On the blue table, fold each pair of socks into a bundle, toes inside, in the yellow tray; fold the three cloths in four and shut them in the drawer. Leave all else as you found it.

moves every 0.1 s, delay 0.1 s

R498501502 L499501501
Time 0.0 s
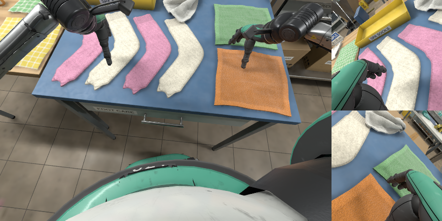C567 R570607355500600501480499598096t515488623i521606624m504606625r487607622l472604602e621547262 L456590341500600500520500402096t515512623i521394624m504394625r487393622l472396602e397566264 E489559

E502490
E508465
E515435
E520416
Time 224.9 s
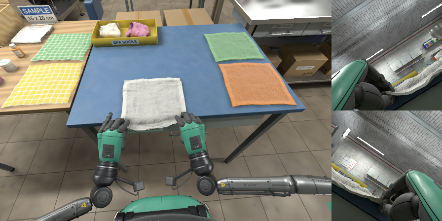C555 R512615322477542588489409540000t515538625i522551626m502551626r488545621l472549609e600580262 L465616316509542590496591458000t515463625i521450626m504451626r488453622l473413610e391585222 E495547

hold
R499501503497500500500 L498498504498500500500l500501500
R499496505495500499500 L498494506496500501500
R500490508493499498500e514484502 L498488508493501501500
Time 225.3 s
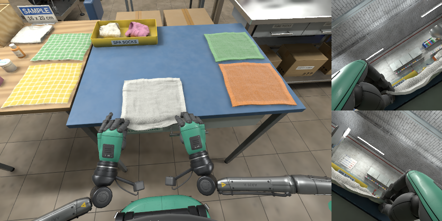C555 R513614322478545587488411543000t516538625i522551626m502550626r488543620l472549609e601579262 L464615317508545589496589455000t515463625i521450626m504451626r488453622l473413610e390584222 E495547

R500484509491499498500 L498485509491501501500l500501500
R499481511489499497500 L498483511489501501500
R498482512488499497500 L497482512488501501500
R498483513487499497500 L498483513487502501500l500501500
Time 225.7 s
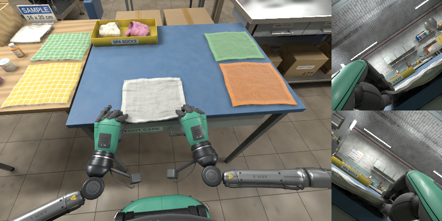C555 R513607326478558578484419556000t516539625i522552626m502548625r488542619l472549609e605572264 L464607320509558581494581442000t515463625i521450626m504452626r488453622l473415610e386580223 E495547

R497484513487498496500 L498485514487502501500
R497485514487498496500 L498486514487501502500
R498487515487499496500 L498487514487501502500e498496521
R497488515487499496500 L498489514486501502500
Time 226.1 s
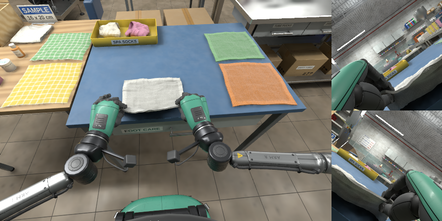C555 R512601330480571567479430568000t516539625i522551626m503548625r488542619l472549609e608566268 L464601325509571570491570429000t515463625i521450626m504452626r488453622l473416610e383576229 E495547

R497490515487499496500 L497491515486501502500
R497491516487499496500 L497492515486501502500
R497491516487499496500 L498493515487501501500
R497492516487499496500e504480508 L498493515487502502500
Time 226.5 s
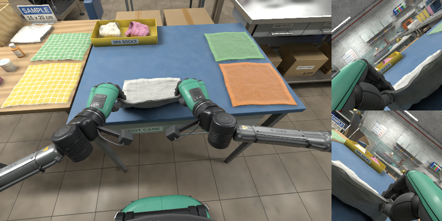C555 R512596336484585550474448581000t515539625i522551626m503548625r488542619l472549609e607561273 L463597331508585552488553416000t515463625i521450626m504452626r488453622l473416610e383573238 E495547

R498493516487499496500e503480508 L497494516486502502500
R498493516488499496500e502482508 L498494516486502502500
R497495516488499496500 L498495516486501502500
R497495517487499496500 L498495516487501502500
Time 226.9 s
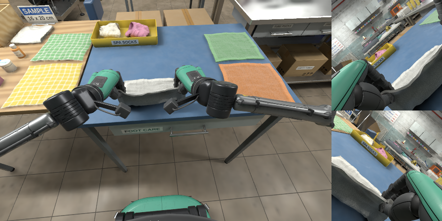C555 R511593342489594534470465589000t515539625i522551626m503548625r488542619l472549609e604556281 L463594337506594534484535408000t515463625i521450626m504452626r488453622l473416610e385571249 E495547

R497496517487499495500 L498497516487501502500
R497498516487499495500 L498499516487501502500
R497500516487499496500 L498500517487501502500
R497502517487499496500 L498502517487500502500
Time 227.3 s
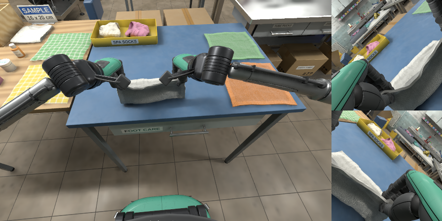C555 R511592347494598517467482593000t515539625i522551626m503548624r488542619l472549609e598552287 L462592342504598518482518403000t515463625i521450625m504452626r488453622l473416610e390570259 E495547

R497504517487500496500 L498504517487500502500
R497505517488500497500 L498506517486500501500
R498506517488500498500 L497507517486500500500
R498508518487500498500 L498509517487500500500
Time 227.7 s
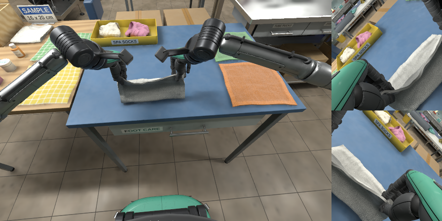C555 R510593354499600496466504594000t515539625i522551626m503548624r488542619l472549609e591550293 L462594349502600495482495402000t515463625i521450625m504452626r488453622l473416610e396569269 E495547

R497509518487500498500 L498510517487500500500
R497510518487500498500 L498511518487500500500
R497512518487500498500 L497512518487500500500
R498515519487500498500 L497515518487500500500
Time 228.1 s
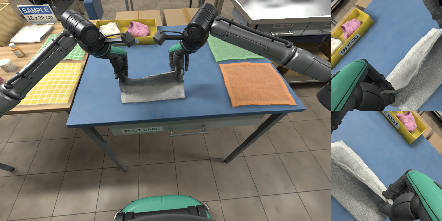C555 R510597360502597476466523591000t515539625i522551626m503548624r488542619l472549609e581550299 L461598355502597476482476405000t515463625i521450625m504453626r488453622l473416610e405567278 E495547

R498517519488500498500 L497517519488500499500
R498519519488501498500 L497520518488500499500
R498521518489501499500 L498521517489500499500
R498520515491500499500 L498520515491500499500
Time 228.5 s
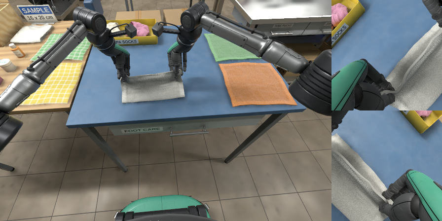C555 R509604367504591458467541585000t515539625i522551626m503547624r488542619l472549609e568551303 L461605361503591458481460411000t515463625i521451625m504453626r488453622l473416610e415563285 E495547

R498517513493500499500 L497517512493499500500
R499513510495500500500 L498513509495499500500
R499509508497501500500 L498509507496500500500
R499506505 L498506504
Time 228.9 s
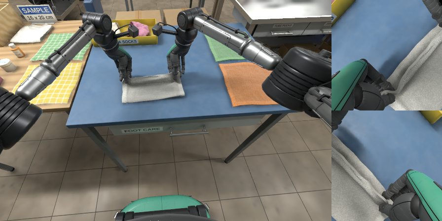C555 R509609369504587451467547582000t515539625i522551626m503547624r488542619l472549609e559551304 L461609364504587451481452414000t515463625i521451625m504453626r488453622l473416610e423561290 E495547

hold
hold
hold
hold
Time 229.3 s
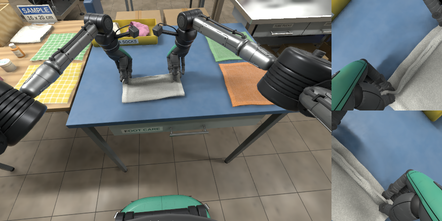C555 R509610370504587451468548582000t515539625i522551626m503547624r488542619l472549609e558551305 L460610365504587450481452415000t515463625i521451625m504453626r488453622l473416610e423560290 E495547

L499502502
L499502503
hold
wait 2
R499501503501499500500t505536481i496479489m502494496r500503501l500502500 L499502504502500500500t505464481i498519490m501508494r500498500l500502500
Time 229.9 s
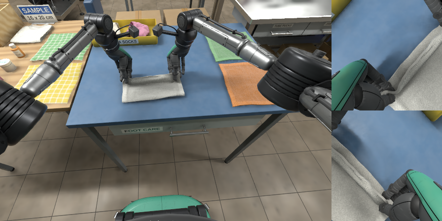C555 R509610370504587451468548582000t515539625i522551626m503547624r488542619l472549609e558551305 L460610365504587450481452415000t515463625i521451625m504453626r488453622l473416610e423560290 E495547

R499501503503499500500t502517492i498494496m501504499r499508501l499507501 L499501505504500500500t502482492i499504497m500496498r499490501l500505500
R498502505506500500500t500493499i499512501m500518502r498525504l499518501 L499501507506500500500t501505499i500487501m501486500r500485500l500509500
R498501508508500501500t499484500i499516500m500521501r499525502l500517500e523499497 L499501508508500500500t500514500i500482500m501484500r500482501l499507500
R498500510509500501500t500480501i499518499m501519501 L498500509509500501500t500518501i500482499m501484500r501491499l500506500
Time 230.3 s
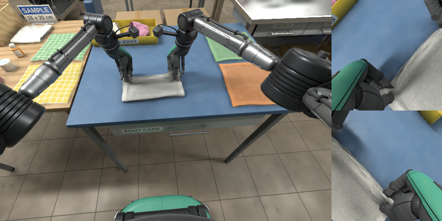C555 R509610371504590457467542584006t515538623i521558626m503559625r487559622l471561611e562551304 L460610367504590457481458411005t515463623i521443626m504443625r487441622l473423610e421562289 E495547

R498498510510500501500t500488501i499510499m501508500l501507499 L498499509510500501500t500511501i500490499r500492499
R498498510510500501500t500497500i500503499m500501500l501505499 L498498509511500500500i500497500
R498497510511500501500i500499500 L499497509511500500500
R498494508511500501500m500499500 L499493508510500501500t500499500e490500496
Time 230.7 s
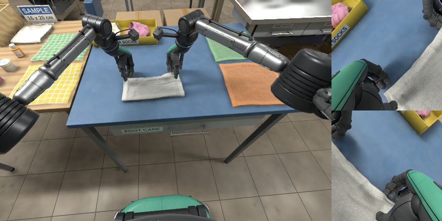C555 R509608375502596471466529590033t515523624i521571625m504571625r487570622l473572609e567551303 L460609371503596471482472406033t515477624i521429625m504430625r488430621l473427610e417564286 E495547

R498490506510500501500 L499489506509500501500
R499486504509500500500 L498487504509500500500
R499485502508500500500 L499486501508500500500
R498486500507500501500 L499486498508501500500
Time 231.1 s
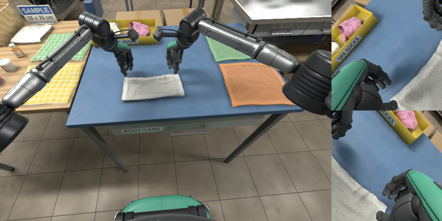C555 R508603378502599485466515593032t515524624i521570625m504570625r487571622l473572609e573550302 L460603373501599485482485403032t515476624i521430625m504430625r487430621l473427610e412564284 E495547

R499486498507499501500 L499486497507501501500
R499487495507499501500 L500487495506501500500
R500488494506499500500 L500487494506501500500
R500490494504498500500 L500490494504502500500
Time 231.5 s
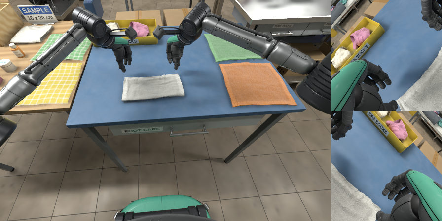C555 R508595376500600497465503594032t515524624i521570625m504570625r487571622l473572609e579549300 L460596371500600497480497402032t515476624i521430625m504430625r487430621l473427610e407565280 E495547

R499492494502498500500 L499493494503502500500
R499495496501499500500 L499496496
R499497498501500500500 L499498498
L499499499500500500500
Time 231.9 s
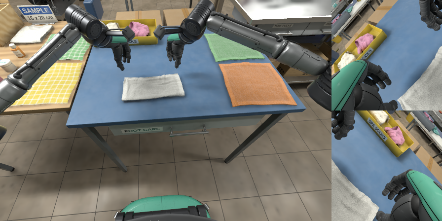C555 R509592373500600500463500593032t515524624i521570625m504570625r487571622l473572609e582549299 L460593369500600500479500402032t515476624i521430625m504430625r487430621l473427610e405565279 E495547

hold
L499502501
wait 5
L499502500
hold
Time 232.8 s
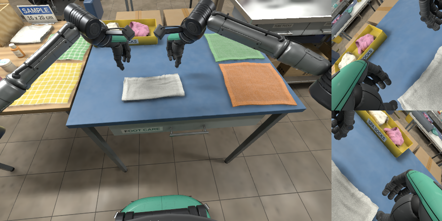C555 R509592373500600500463500593032t515524624i521570625m504570625r487571622l473572609e582549299 L460593369500600500479500402032t515476624i521430625m504430625r487430621l473427610e404565279 E495547

L499502501
hold
R500501501500499500500 L500502501500501500500t500506500i500495500m500495500r500494500l500495499
R502501500 L501502501500503500500t500511500i500489500m500489500r500488500l500490499
R504501499 L502502500500505500500t500516500i500485500m500485500r500486500l500485500
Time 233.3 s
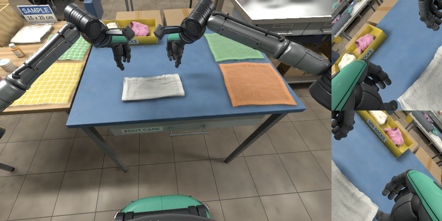C555 R509592373500600500463500593032t515524624i521570625m504570625r487571622l473572609e582549299 L461593369500600500477500403042t515482625i521424626m504424625r487424621l472422609e404565279 E495547

R507500498500499500500 L504502499500507500500t500517500i500483500m500483500r500484500l500485499
R510500498 L506502499500509500500t500518500i500483500m500483500r500484500l500488497
R511499497499499500500 L507503499500511500500t500518499i500484500m500483500r500483500l500487494
R511499496499499500500e522495489 L507503498500511499500t500514498i500490499m500486500r500486500l500489495
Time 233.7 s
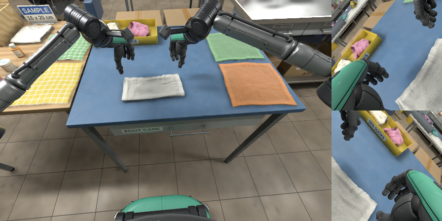C555 R513591371500600500462500592032t515524624i521570625m504570625r487571622l473572609e586548297 L463593368500600500465500406088t515505625i521401626m504402625r487402622l472404606e404565279 E495547

R511500495500498500500 L507504498500511499500i500493499r500491500
R511500495 L507504498499511500500i500496499l500496498
R511499495 L508504498499511500500l500498499
R511499495499499500500 L509504498500511500500
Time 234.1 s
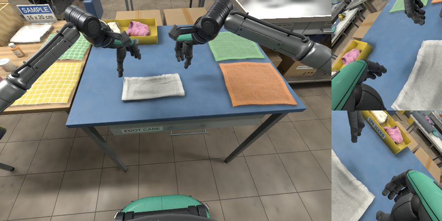C555 R519590369500600501460499592032t515524624i521570625m504570625r487571622l473572609e592547294 L467593366500600500450500413096t515512623i521394624m504394625r487393622l472396602e405565279 E495547

R512500495 L509505498500511500500
R511500494500499500500 L508505499500511500500
R511500493 L508505499500511500500
R511500493 L509505498500511500500
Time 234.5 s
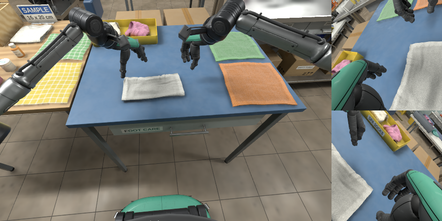C555 R523589366500600501459499591032t515524624i521570625m504570625r487571622l473572609e597546290 L471595365500600500438500422096t515512623i521394624m504394625r487393622l472396602e407565280 E495547

R512500493 L509505498500511500500
R511500493 L508506498500511499500
R511500493 L508508498500511499500
R512500493 L509510498499511500500
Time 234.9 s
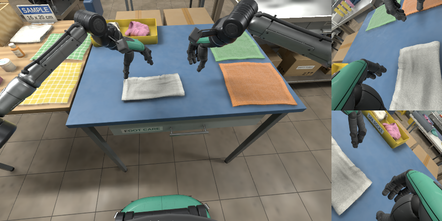C555 R530588362500600501459499591032t515524624i521570625m504570625r487571622l473572609e602546286 L475597364500600500424501434096t515512623i521394624m504394625r487393622l472396602e409566281 E495547

R512500492 L510511498499511500500
R512500491 L510512498500511500500
R511500490 L510515497500511500500
R511500490 L510517497500511499500
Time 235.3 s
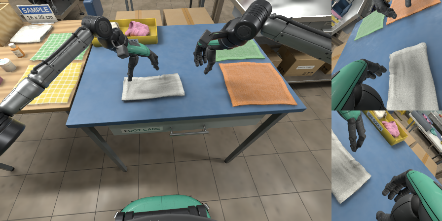C555 R535588358500600501459499591032t515524624i521570625m504570625r487571622l473572609e607545281 L480600362500600500416500446096t515512623i521394624m504394625r487393622l472396602e413567283 E495547

R512501490 L510518498500511499500
R511501490 L509518498500511500500
R509501491 L508516498500509500500
R507501493 L506513499500507499500
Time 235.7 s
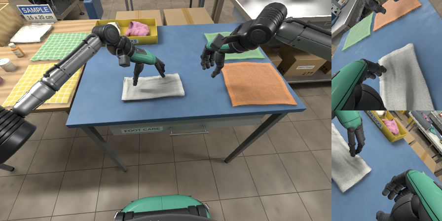C555 R540587353500600501459499591032t515524624i521570625m504570625r487571622l473572609e611543276 L484607361501600500408501461096t515512623i521394624m504394625r487393622l472396602e417568283 E495547

R504501496 L504510500500505499500
R501501498 L502507501500503500500
L500504501
hold
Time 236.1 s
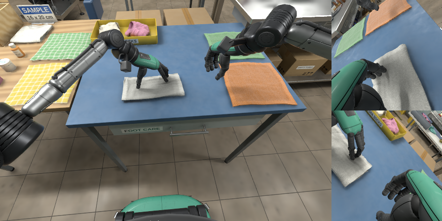C555 R542587351500600501459499591032t515524624i521570625m504570625r487571622l473572609e613543274 L486610360501600500406501467096t515512623i521394624m504394625r487393622l472396602e419569284 E495547

hold
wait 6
L499504501
L499506501
L499508501
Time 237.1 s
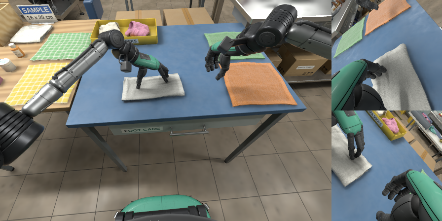C555 R542587351500600501459500591032t515524624i521570625m504570625r487571622l473572609e613543274 L486611360501600500406501466096t515512623i521394624m504394625r487393622l472396602e419569284 E495547

L499507502
L499507502e501498501
L499507501e501498501
hold
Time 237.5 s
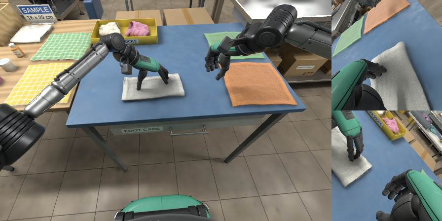C555 R542587351500600501459500591032t515524624i521570625m504570625r487571622l473572609e613543274 L486613360501600500406501466096t515512623i521394624m504394625r487393622l472396602e419569284 E495547

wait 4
Lm500499500
hold
hold
hold
L499504501500498500500
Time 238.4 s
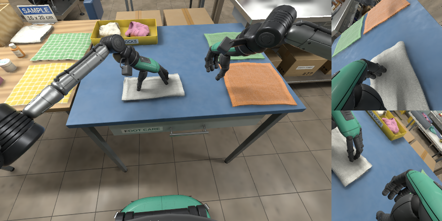C555 R542587351500600501459500591032t515524624i521570625m504570625r487571622l473572609e613543274 L486613360501600501406502466096t515512623i521394624m504394625r487393622l472396602e419569284 E495547

L498504501500495500500
L497504501500493500500t501499500
L496504501499491500500
L496504501499489500500t501498500
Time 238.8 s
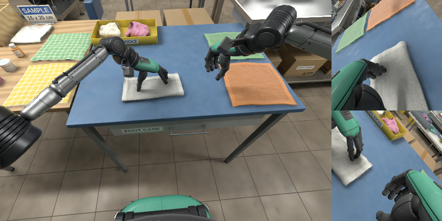C555 R542587351500600501459500591032t515524624i521570625m504570625r487571622l473572609e613543274 L486614360502600501409502458096t515512623i521394624m504393625r487393622l472396602e417570282 E495547

L495504501500487500500t501498500m499501500
L495504500500486500500t502497500
L495504500499487500500
L495504500499487500500
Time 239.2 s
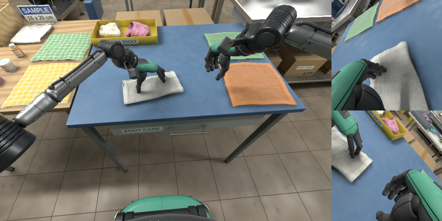C555 R542587351500600501459500591032t515524624i521570625m504570625r487571622l473572609e613543274 L484614360501600501420502440096t516508623i521394624m504393625r487393622l472396602e414572280 E495547

L495504500500487500500m500502500
L495504500500487500500m500502501
L494504501500486500500t501500501
L495504500499486500500
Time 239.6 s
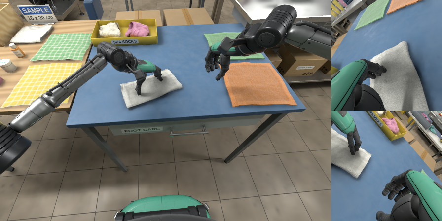C555 R542587351500600501459500591032t515524624i521570625m504570625r487571622l473572609e613543274 L483614360501600502432502427096t516508623i521394624m504393625r487393622l472396602e411573277 E495547

L495504500499487500500
L494504500500487500500
L494504500500486500500
L494504499499486500500
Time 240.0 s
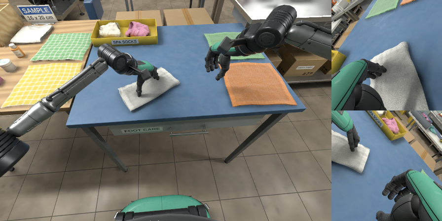C555 R542587351500600501459500591032t515524624i521570625m504570625r487571622l473572609e613543274 L481614360501600501449502414096t516508624i521394624m504394626r487393622l472396602e410575276 E495547

L495504499499487500500
L495504499500487500500
L495504499500487500500
L494504499500487500500e503502500
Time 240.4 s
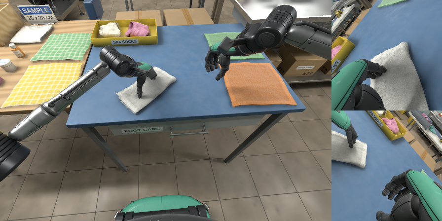C555 R542587351500600501459500591032t515524624i521570625m504570625r487571622l473572609e613543274 L479614359501600501466502406096t516508624i521394624m504394626r487393622l472396602e411577274 E495547

L494504498499487500500m500501500
L494504498499486500500
L495504498500486500500
L495504498500487500500
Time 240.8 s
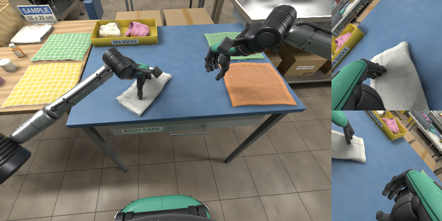C555 R542587351500600501459500591032t515524624i521570625m504570625r487571622l473572609e613543274 L477614358500600501482501402096t516508624i521394624m504394625r487393622l472396602e411578273 E495547

L494504498500487500500m500501500
L494504497500486500500
L494504497499486500500
L495504497499487500500
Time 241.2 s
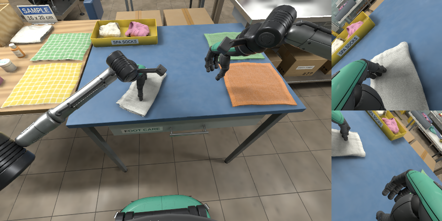C555 R542587351500600501459500591032t515524624i521570625m504570625r487571622l473572609e613543274 L475614356500600501504501400096t516508624i521394624m504394625r487393622l472396602e413579273 E495547

L494504496500487500500
L494504495500487500500
L494504494500487500500t500500499
L494504492500487500500
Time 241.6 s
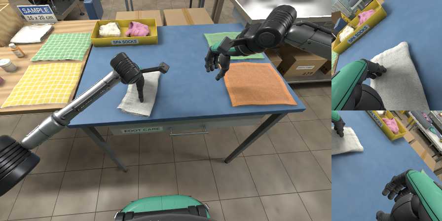C555 R542587351500600501459500591032t515524624i521570625m504570625r487571622l473572609e613543274 L473614354500600502520502402096t516508623i521394624m504394625r487393622l472396602e414581272 E495547

L494504490499488500500
L495504489499491500500
L496503489500495500500
L497504491500497500500e501501500
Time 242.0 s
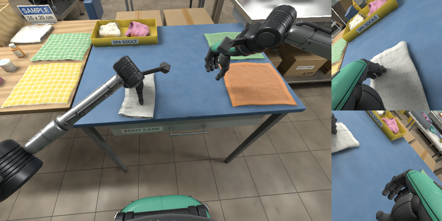C555 R542587351500600501459500591032t515524624i521570625m504570625r487571622l473572609e613543274 L472614350500600502532502405096t516508623i521394624m504394625r487393622l472396602e415583270 E495547

L498504494t499500500
hold
hold
Lm499501500
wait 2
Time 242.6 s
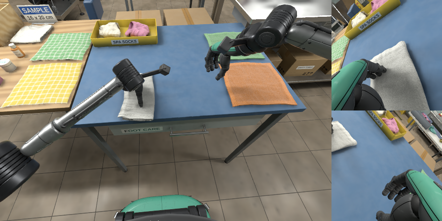C555 R542587351500600501459500591032t515524624i521570625m504570625r487571622l473572609e613543274 L472614348500600502533502406096t516507623i521394624m504394626r487393622l472396602e414583270 E495547

hold
hold
hold
hold
hold
Lm500500501
hold
hold
hold
L499504500
Lm500500499
hold
hold
Lm501500500
hold
hold
hold
Lm500501501
hold
hold
hold
hold
hold
hold
hold
hold
Lm499501500
hold
hold
Lm500501500
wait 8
Lt500501500
hold
hold
hold
hold
hold
Lm501501500
hold
hold
hold
hold
Lm500500501
hold
Lt501500500
L499504499m499501500
L499504497
L499504494
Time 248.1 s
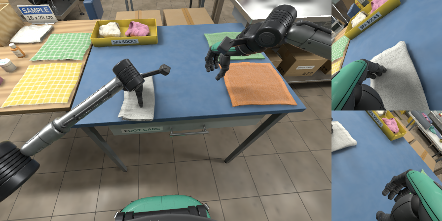C555 R542587351500600501459500591032t515524624i521570625m504570625r487571622l473572609e613543274 L472614348500600502533502406096t516507623i521394624m504393626r487393622l472396602e413583269 E495547

L499504493
L500504492t500501500
L500504491
L500504492t499500500m500501500
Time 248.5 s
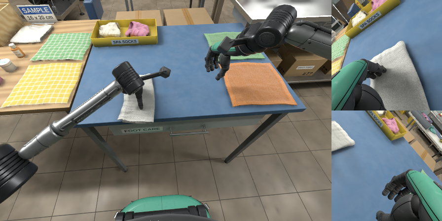C555 R542587351500600501459500591032t515524624i521570625m504570625r487571622l473572609e613543274 L472614344500600502533502406096t516508623i521394624m504393625r487393622l472396602e412584268 E495547

L499504493t499500500
L499504495
L499504497
hold
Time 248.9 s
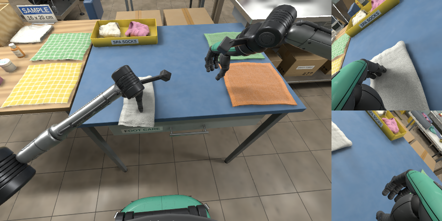C555 R542587351500600501459500591032t515524624i521570625m504570625r487571622l473572609e613543274 L472614342500600502533502406096t516507623i521394624m504393625r487393622l472396602e412584267 E495547

hold
hold
Lm501501500
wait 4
Lm500501500
hold
L499501500t499488502i500505501m500506500r500505500l500503502
L499496499501501500500t499484502i500510501m500511500r500510500l500508504
L499491496503503501500t499484501i500512501m500513500r500511500l500509505
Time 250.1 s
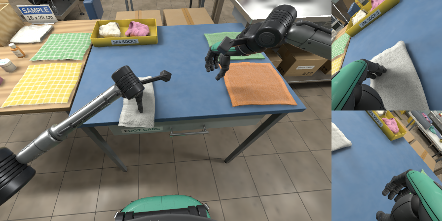C555 R542587351500600501459500591032t515524624i521570625m504570625r487571622l473572609e613543274 L472613341500600502533502406090t515502624i521398625m504397625r487397622l472397603e412584267 E495547

L500488491506505502500i500512500m500513500r500511500l500508504
R499501501 L501488484509507502500t500501500i500512500m500512501r500512500l500506503
L502490477511507503500t500501500i500504500m500505501r500510500l501509502
L504494473513507503500t500499500i500504500m500505500r500505500l500504501
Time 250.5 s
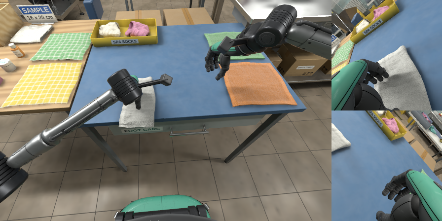C555 R542587351500600500459500591032t515524624i521570625m504570625r487571622l473572609e613543274 L473607336497599513525513404063t515492625i521414625m504414625r487412622l472408608e406584262 E495547

L504497472514507503500t500498500r500502500l500504500e489501487
L502501473514506503500t500497500i500503500e489500486
L501504476514506502500t501481498i500510499m500506499
L501508478514505501500t500498500i500502500m499501500
